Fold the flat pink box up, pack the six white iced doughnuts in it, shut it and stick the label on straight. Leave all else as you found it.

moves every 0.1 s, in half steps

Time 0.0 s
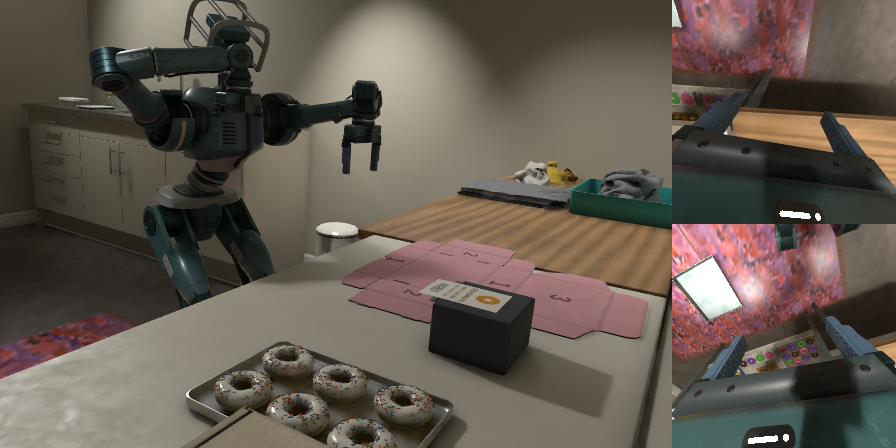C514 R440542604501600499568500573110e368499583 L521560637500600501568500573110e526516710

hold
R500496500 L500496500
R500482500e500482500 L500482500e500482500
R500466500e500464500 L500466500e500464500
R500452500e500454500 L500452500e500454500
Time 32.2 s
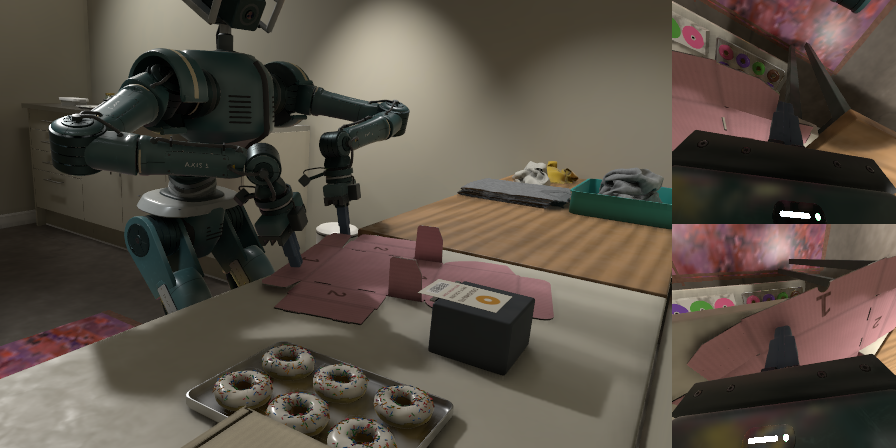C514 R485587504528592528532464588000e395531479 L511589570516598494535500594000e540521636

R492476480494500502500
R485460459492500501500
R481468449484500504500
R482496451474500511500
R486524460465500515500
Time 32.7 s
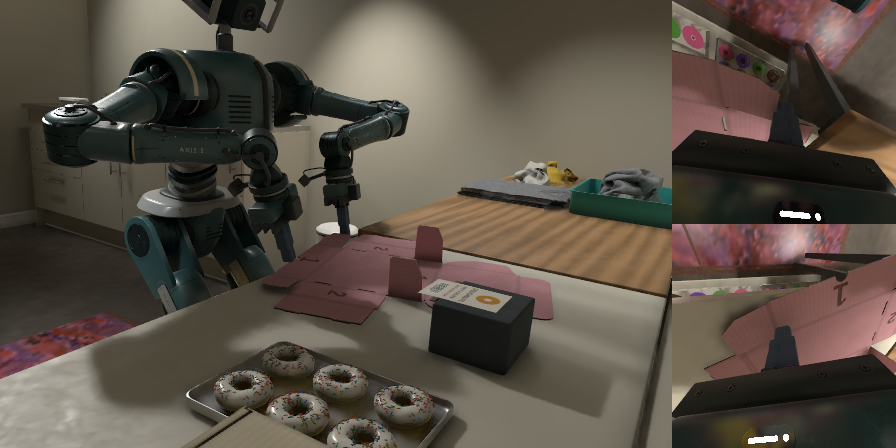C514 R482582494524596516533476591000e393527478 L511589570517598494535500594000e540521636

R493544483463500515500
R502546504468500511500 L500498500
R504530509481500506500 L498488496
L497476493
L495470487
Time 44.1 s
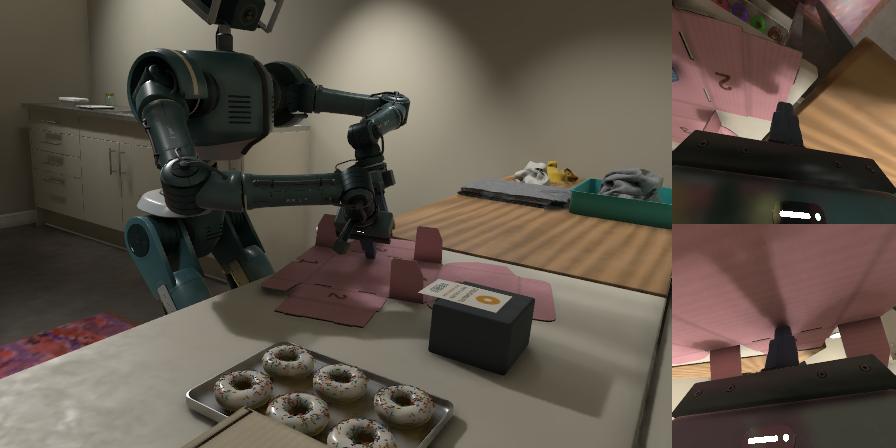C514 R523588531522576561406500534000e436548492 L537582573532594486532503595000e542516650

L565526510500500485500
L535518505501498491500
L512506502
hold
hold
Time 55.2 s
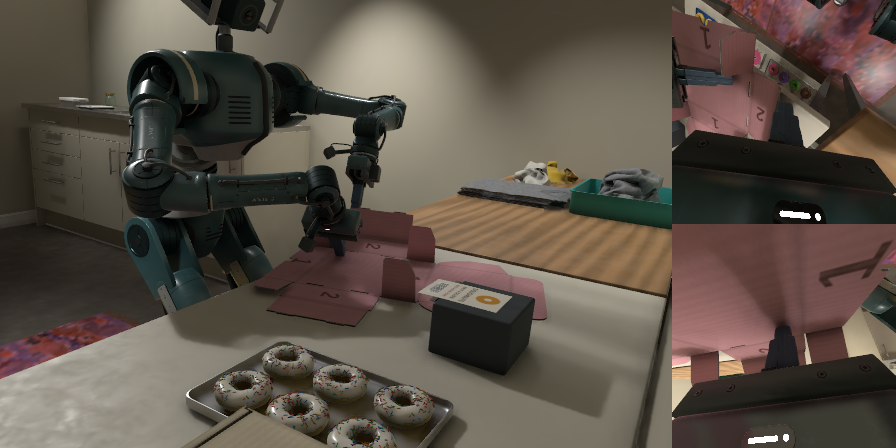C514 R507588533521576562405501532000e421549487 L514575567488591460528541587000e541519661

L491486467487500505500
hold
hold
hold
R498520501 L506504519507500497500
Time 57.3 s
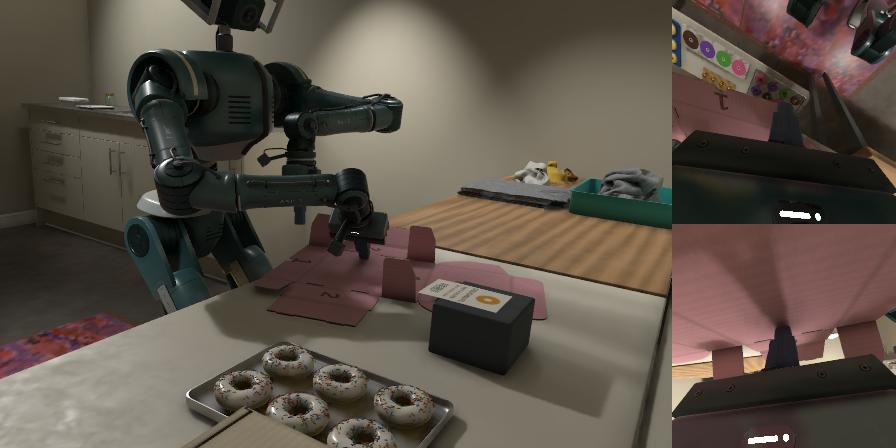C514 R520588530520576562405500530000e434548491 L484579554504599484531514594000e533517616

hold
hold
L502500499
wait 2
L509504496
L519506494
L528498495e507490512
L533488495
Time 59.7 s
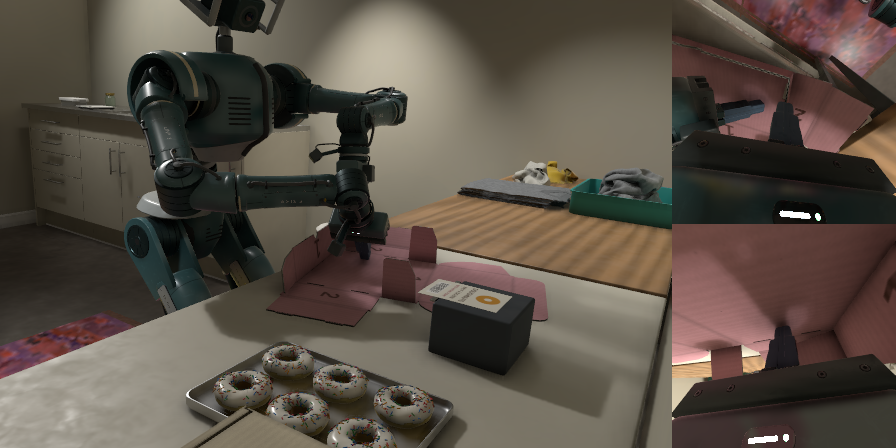C514 R520588530521576562405501530000e434548491 L513574545504599484531514594000e537513623

hold
L479498507
L462484512
L464466508
L493454499499500498500
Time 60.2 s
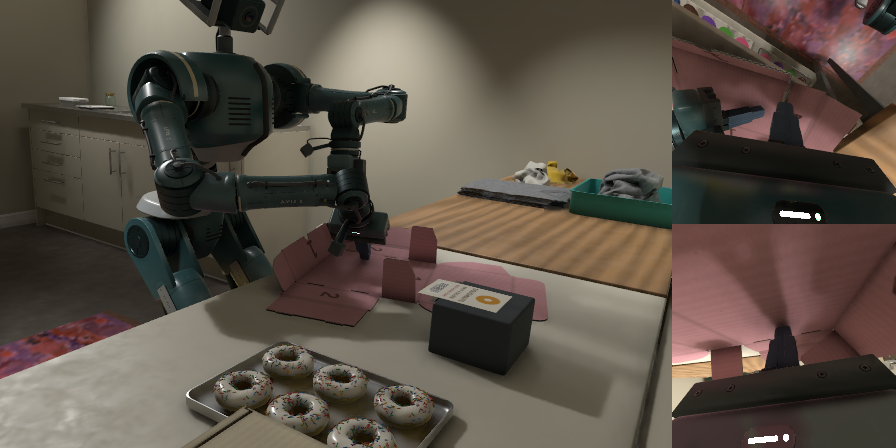C514 R520588530521576562405501530000e434548491 L508571546504599484531514594000e537511623

L550458479499500492500
L602474464499498487500
L632490453497498482500
L638500451495498478500e494492485
L640504450495498478500e490494476
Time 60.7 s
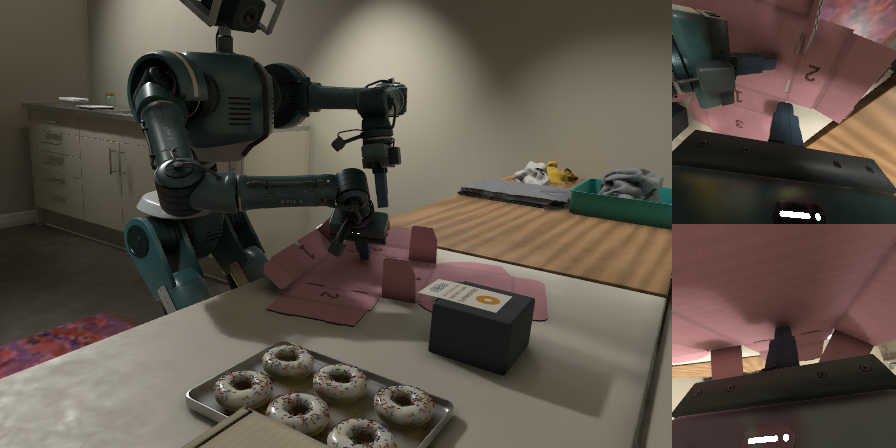C514 R520588530520576562405501530000e434548491 L532564538516597482531512594000e536508621

L640506452495496478500e487498473
L629524457495496478500
L612540462494498481500
L572560474497500488500
L532566489
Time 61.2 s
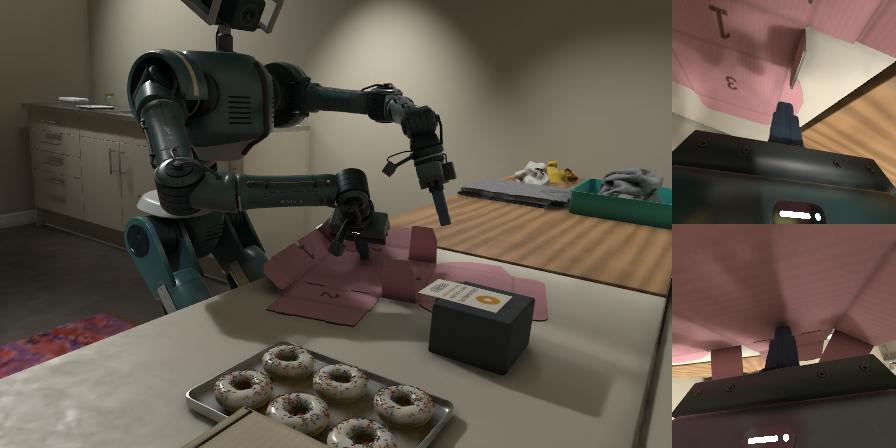C514 R520588530520576562405501530000e434548491 L562571528532593479531510595000e532512613

L507548495499500498500
hold
hold
hold
hold
hold
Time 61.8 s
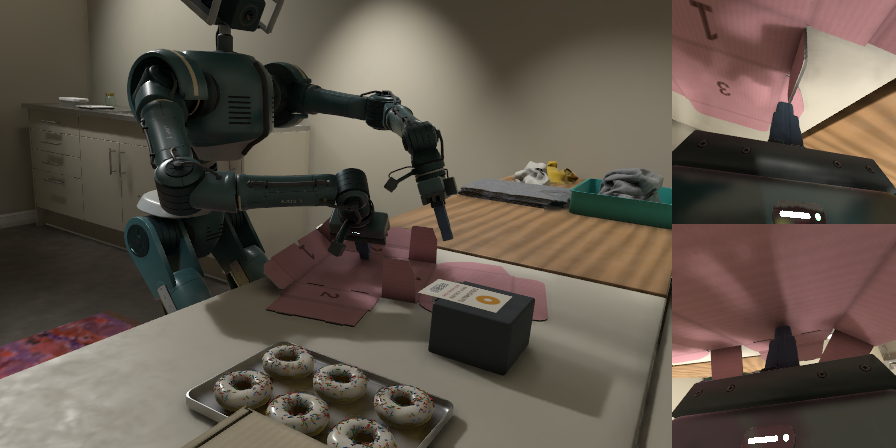C514 R520588530520576562405501530000e434548491 L563577528533592479531510594000e531515612

L488506503
L476510506500502500500
L471498508
L472480510
L463474511e510476518
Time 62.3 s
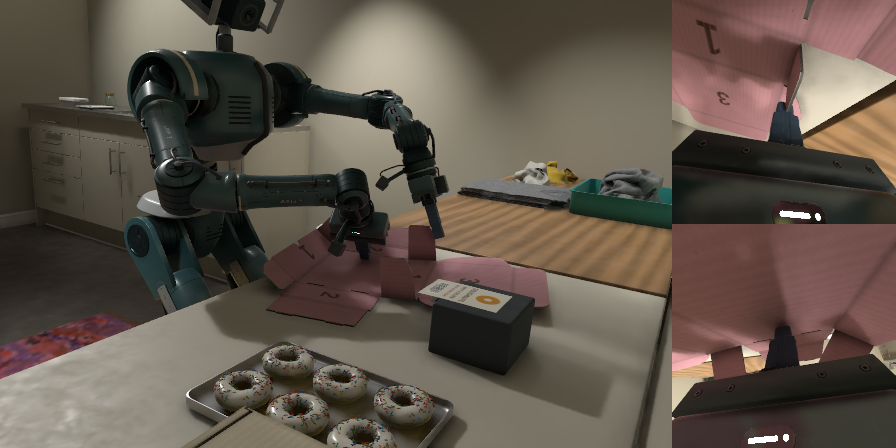C514 R520588530520576562405501530000e434548491 L558575529533592479532510594000e533514615

L460478513e509476516
L456484514
L450496516
L448504515
L446512516
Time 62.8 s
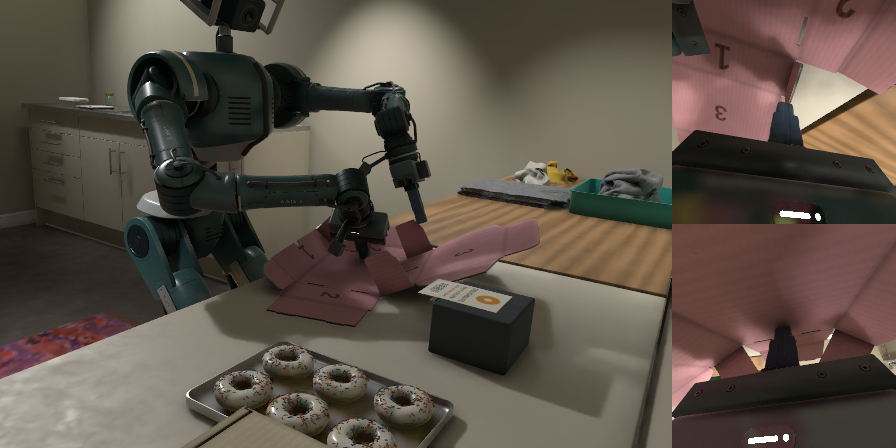C514 R520588530520576562405501530000e434548491 L550570532534591478532511594000e535510619

L449520517
L453526517
L457534516
L463538515
L478532509
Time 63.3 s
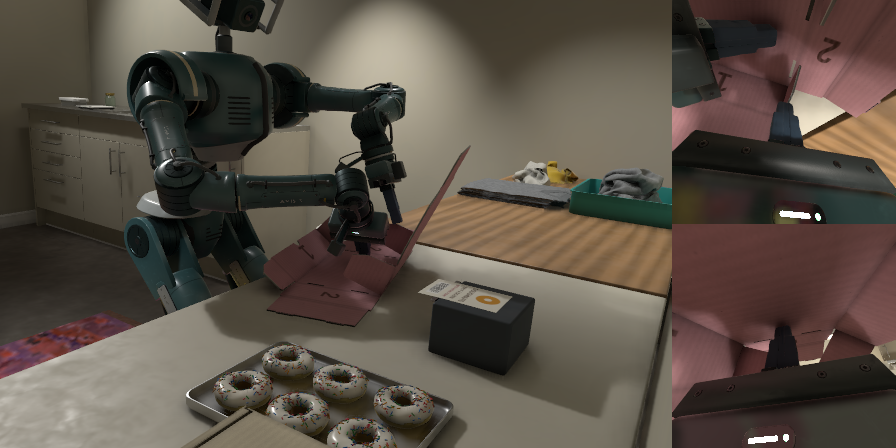C514 R520588530521576562405501530000e434548491 L536572536533592478532511594000e536511620

hold
hold
hold
R496494491497500503500
R493472479495502504510
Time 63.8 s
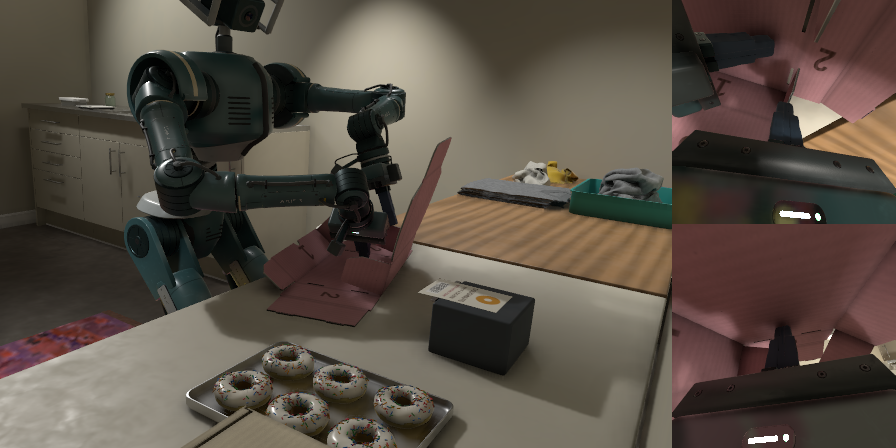C514 R519588529520576561405500530000e434548490 L535573537532592478532511594000e536511620

R491446467491502504507
R484430461487502505515e492454475
R475422450482502508500e488442470
R463422444476500510518 L503510501500500500500
R455438443473500509500
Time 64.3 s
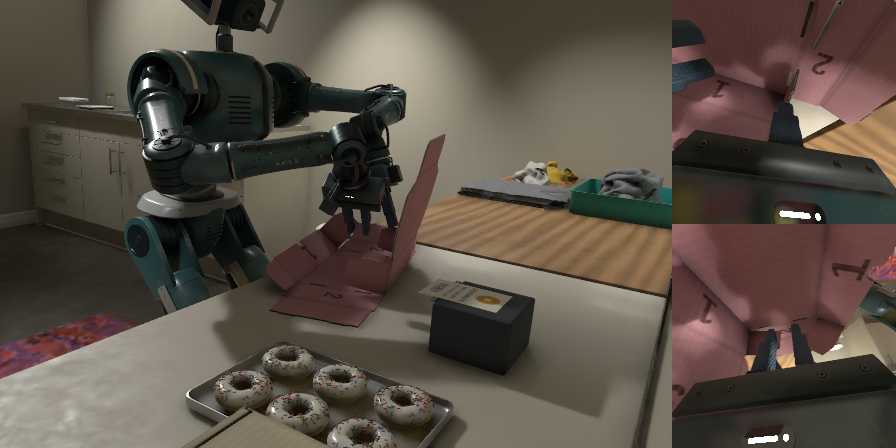C514 R515572519517584552405500532021e431536484 L535573537532592479532511594000e536511620

R451458445473500509518
R450478447476500510500
R451490449478498509518
R450496447480500508500
R447498446480500508519
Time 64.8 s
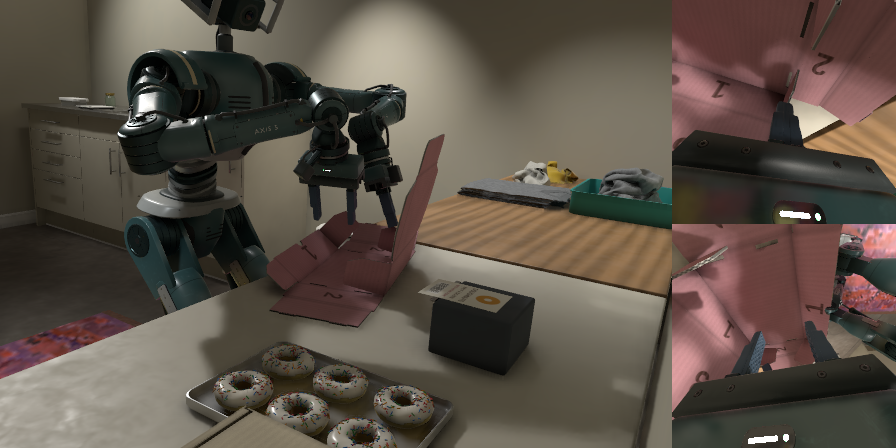C514 R501563503510595530405500532057e423528479 L535573537532592478532511594000e536511620

R446502444480500508500
R448508444481500506512
R455520445489500505500
R465526452494500502500
R479520472
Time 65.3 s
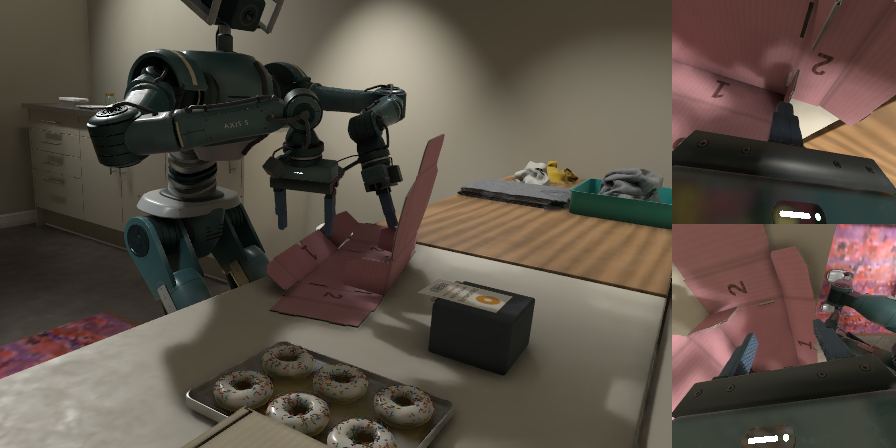C514 R489566490506598517405500532078e412526477 L535574537532592478532511594000e536511620

R494508490
L504510500
hold
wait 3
R503502501
hold
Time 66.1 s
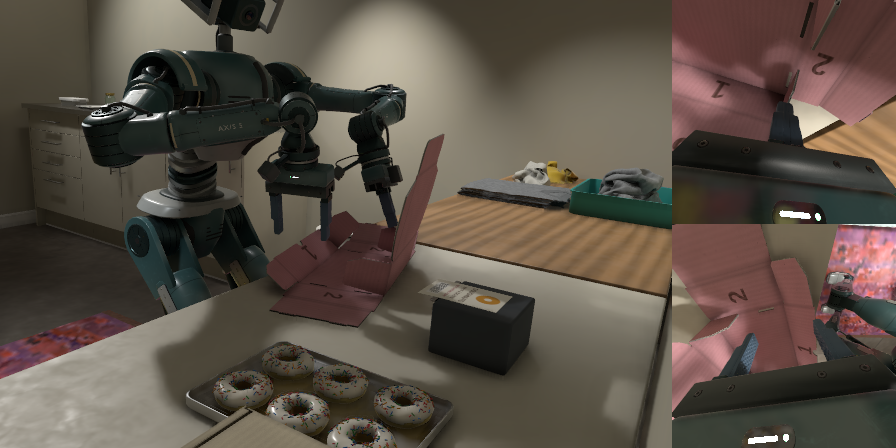C514 R488567488506598516405500532078e410526477 L535574537532592478532511594000e536511620

hold
hold
R511514495
R523526493
R528524490
R528514490
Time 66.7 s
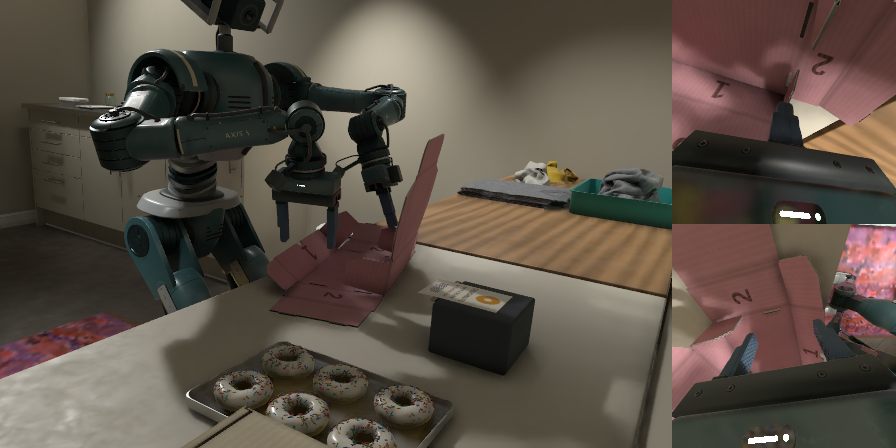C514 R491571487505598517405500532078e414528478 L535574537532592478532511594000e536511620

R530506489
R530502489
R530500488
R530502489e528494504
R528506490
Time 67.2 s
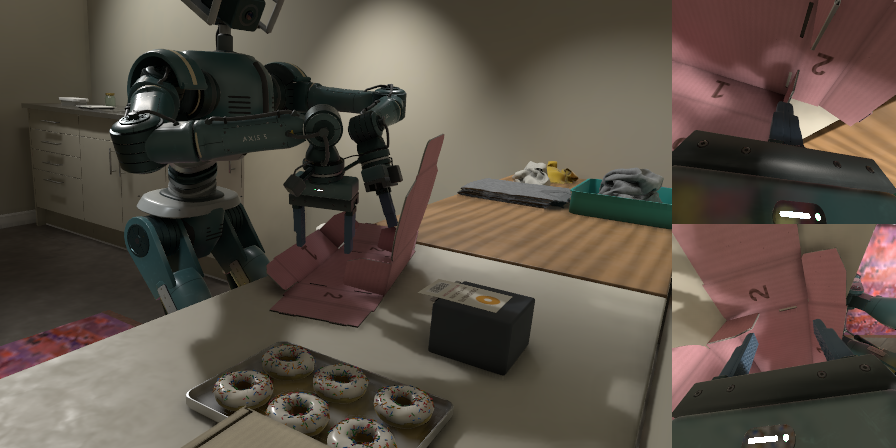C514 R499572485505598517405500532078e421528479 L535574537532592478532511594000e536511620

R528508490
R528510490
R526512489500498500492
R520516492
R512520493500500500478
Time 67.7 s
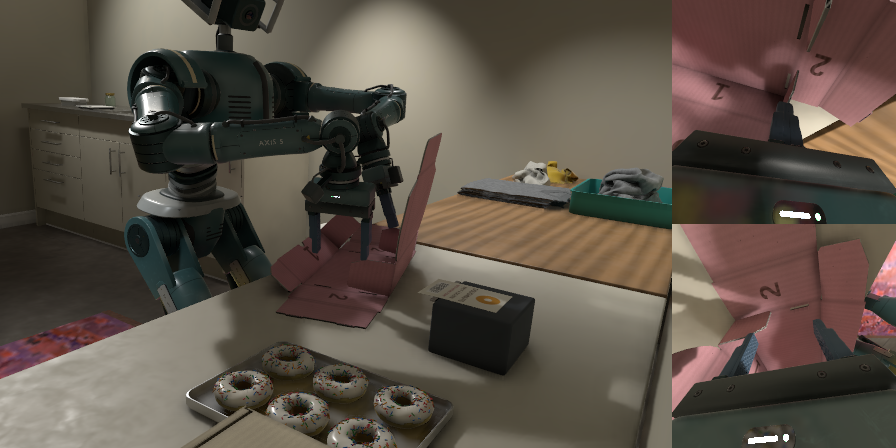C514 R505574482505598517405500531078e428528481 L535574537532592478532511594000e536511620

R504522494
R500522494 L501500497
R498520496 L498478501
Re503502501 L500458511498500501500e506472515
L514454540491500499500
